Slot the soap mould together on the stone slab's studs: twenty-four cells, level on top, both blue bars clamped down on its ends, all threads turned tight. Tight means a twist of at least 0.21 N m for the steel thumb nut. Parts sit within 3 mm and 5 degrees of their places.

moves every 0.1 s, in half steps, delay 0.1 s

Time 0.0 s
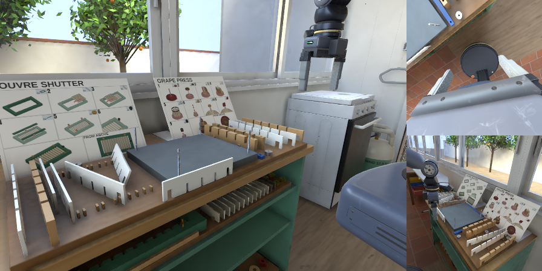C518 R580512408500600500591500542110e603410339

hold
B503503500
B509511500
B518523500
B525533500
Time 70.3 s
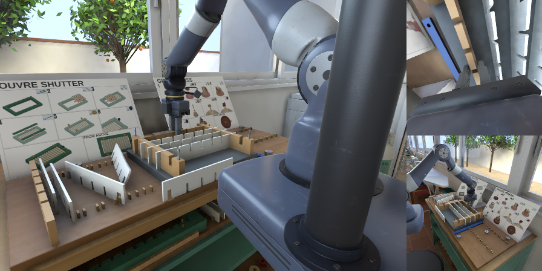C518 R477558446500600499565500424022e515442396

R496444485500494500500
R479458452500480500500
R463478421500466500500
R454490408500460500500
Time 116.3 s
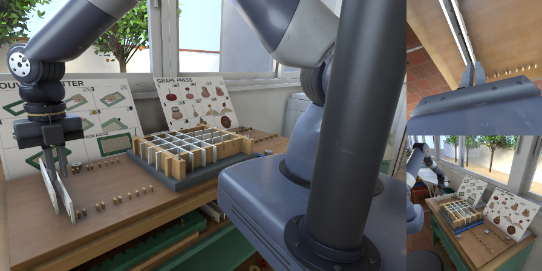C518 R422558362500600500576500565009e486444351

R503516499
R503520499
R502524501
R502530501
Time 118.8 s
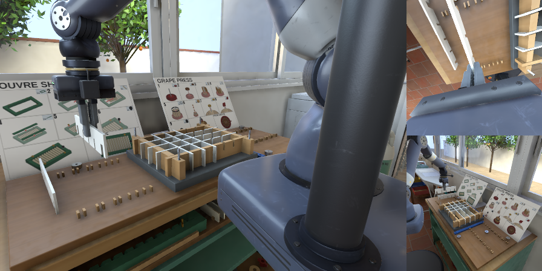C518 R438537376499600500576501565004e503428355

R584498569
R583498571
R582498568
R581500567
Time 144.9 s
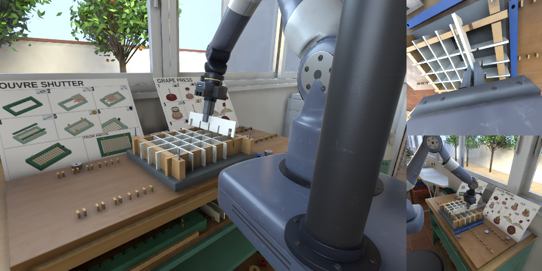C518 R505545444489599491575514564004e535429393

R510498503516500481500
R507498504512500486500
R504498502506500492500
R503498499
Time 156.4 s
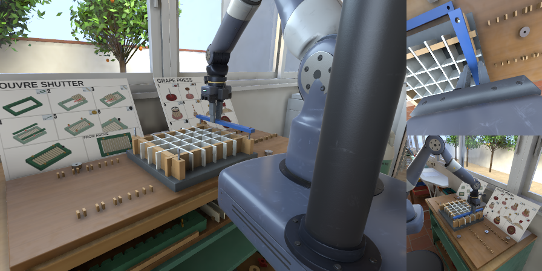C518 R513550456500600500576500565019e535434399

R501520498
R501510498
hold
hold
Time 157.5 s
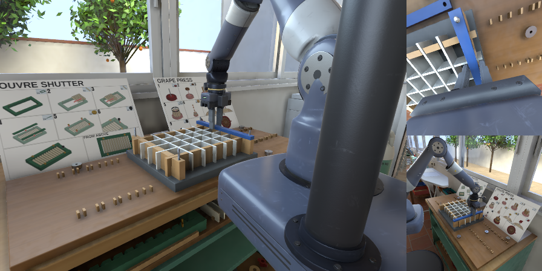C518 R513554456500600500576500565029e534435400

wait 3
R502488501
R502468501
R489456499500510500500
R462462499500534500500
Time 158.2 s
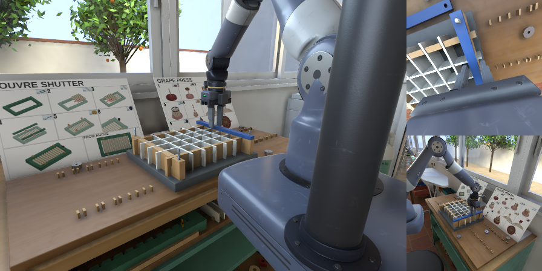C518 R513551456500600500576500565029e535434399

R437478500500556500500
R424492500500568500500
R420498500500572500496
R419500502500572500500
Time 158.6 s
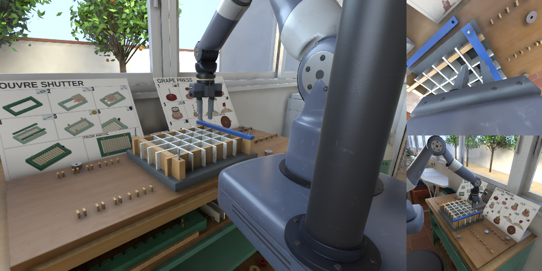C518 R499546457500600500596500527029e527435397

R420500503500572500500
R421498501500572500500
R421498501502572501500
R421500501502572501500
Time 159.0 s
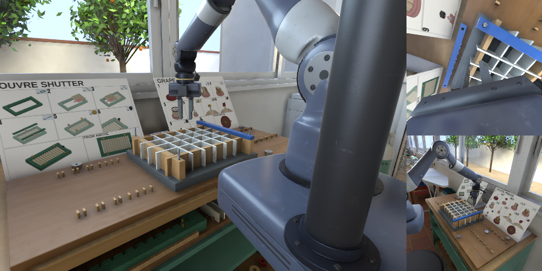C518 R483546457501600500598499479025e520439398

R423510502501570503500
R430534501501564503500
R449552499500548500500
R471556499500528500500
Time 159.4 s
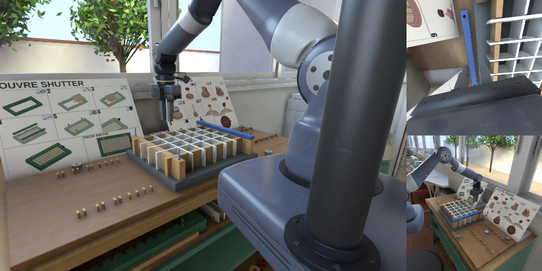C518 R466549458500600500575500434025e511447399

R491540500501510503500
R501520498
hold
R503498499
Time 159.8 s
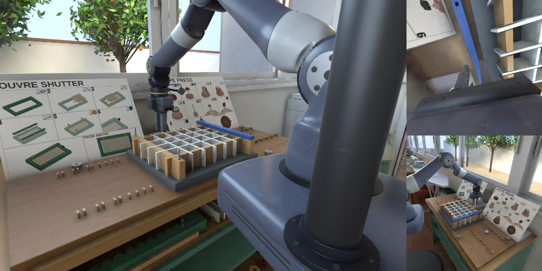C518 R462558458500600500566500425025e507454402

hold
hold
R503512499
R501528498
R501542498
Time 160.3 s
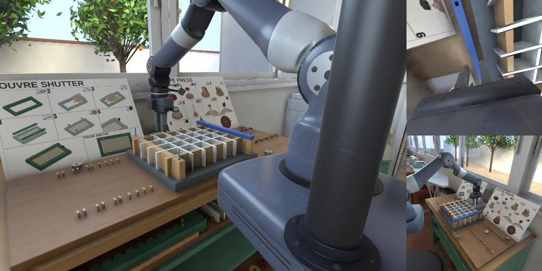C518 R462560457500600500566500425025e506455402

R501546498
R503546499
R503540499
R503524499
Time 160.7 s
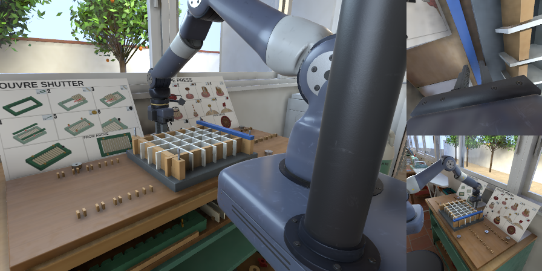C518 R462571457500600500566500425025e504461405

hold
hold
R502498501500500500475
hold
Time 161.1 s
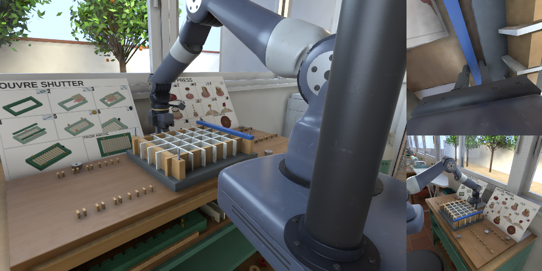C518 R462573457500600500566500425025e504462405

hold
R501498498
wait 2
R503482499
R503464499
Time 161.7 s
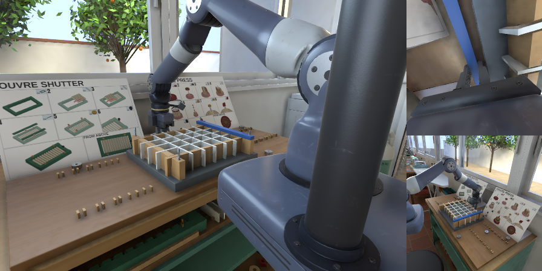C518 R462572457500600500566500425019e504461405

R503442499
R503428499
R503416499
R502414496500496500500
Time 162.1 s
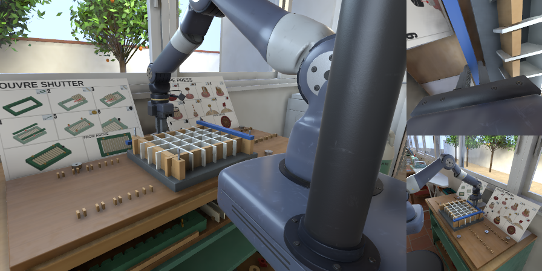C518 R462559457500600500566500425019e507453401

R502418479500480500500
R504430455500462500500
R506458434500448500500
R508484421500436500500
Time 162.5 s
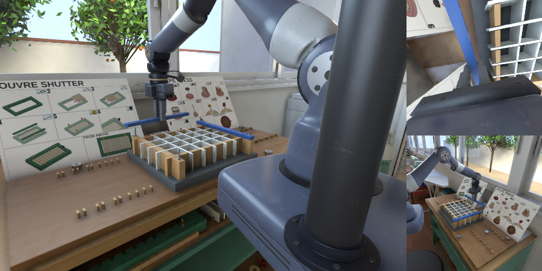C518 R462543451499600501580501440019e511441393

R507498419498432499500
R508498417498430499500
R509498415500430500500
R508498417500432500500
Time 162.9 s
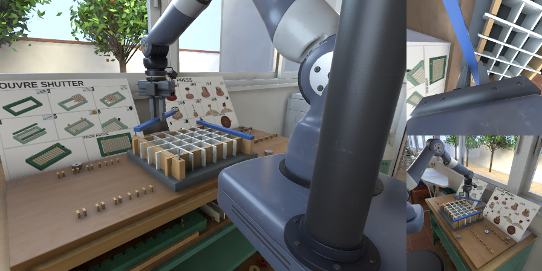C518 R463543433500600500599500487019e513433383

R507498419498432499500
R507498419498430499500
R508498421500434500500
R510500427500438500500
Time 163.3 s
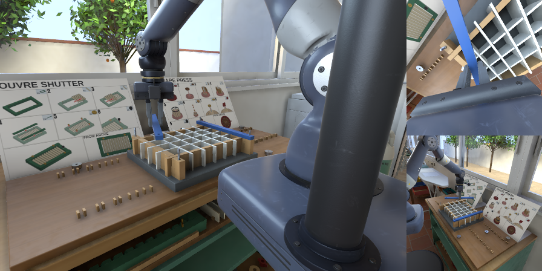C518 R464543415500600500592500539019e514427374

R507506445497454501500
R504514466497472501500
R504512484500486500500
hold
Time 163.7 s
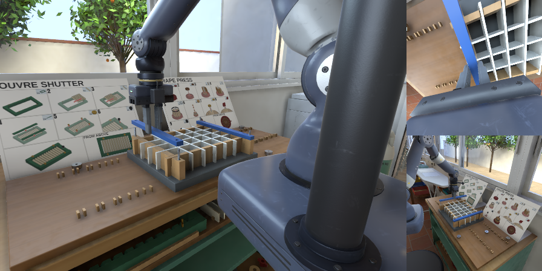C518 R465545405500600500577501563019e514426371

hold
hold
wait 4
R504498502
hold
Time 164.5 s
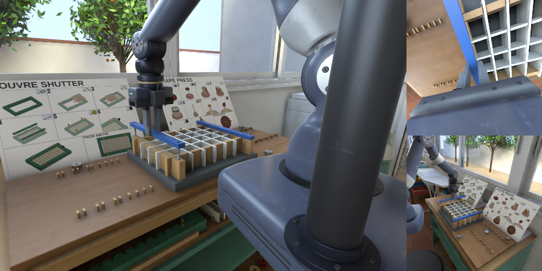C518 R465545405500600500576500565019e514426370

hold
hold
R501502498
R501506498
R501508498
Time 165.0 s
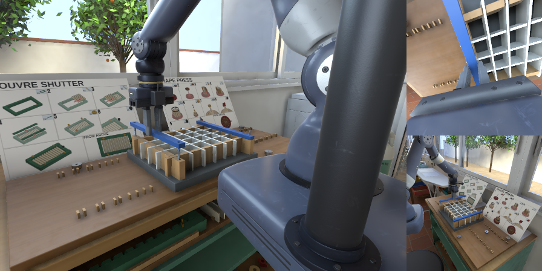C518 R465546405500600500576500565019e514426371

R502510501
R502508501
hold
hold
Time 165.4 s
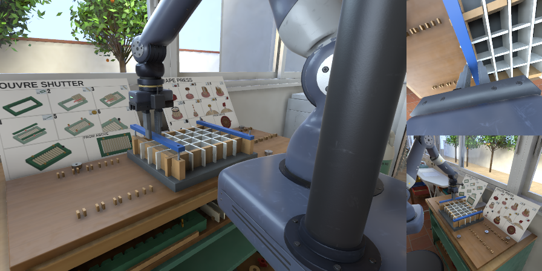C518 R465548405500600500576500565019e513427371

hold
R503516499
R503534499
R503532499
R503520499
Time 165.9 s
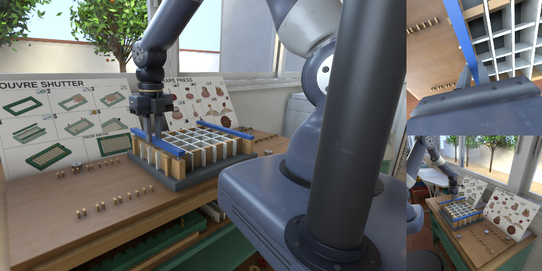C518 R465553405500600500576500565019e510429373

R503508499
hold
hold
R502498501
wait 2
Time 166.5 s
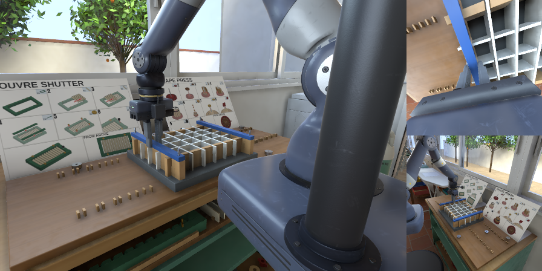C518 R465554405500600500576500565019e510430374

hold
R503498499500500500510
hold
hold
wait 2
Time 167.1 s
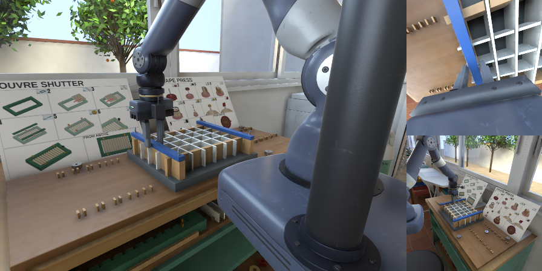C518 R465554405500600500576500565029e510430374

hold
R500490500
R500468500
R487456500500498500500
R453464499500490500500
R418478499500484500500
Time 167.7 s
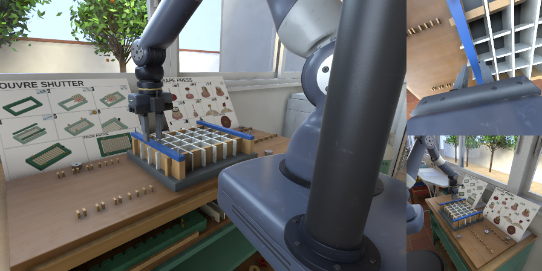C518 R464548405500600500576500565029e512428372

R400492499500480500500
R397498500500478500511
R396500502499478502500
R393500500499478502500
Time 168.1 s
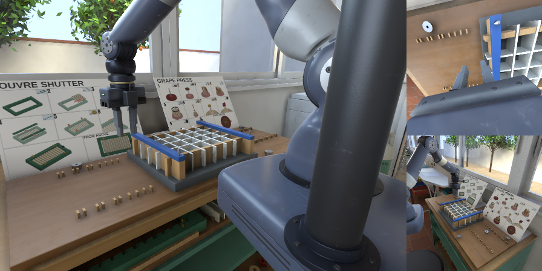C518 R441546405500600500564500577039e499438372

R395500499500480500500
R397506500502480501500
R403526501501480503500
R421548501499484502500
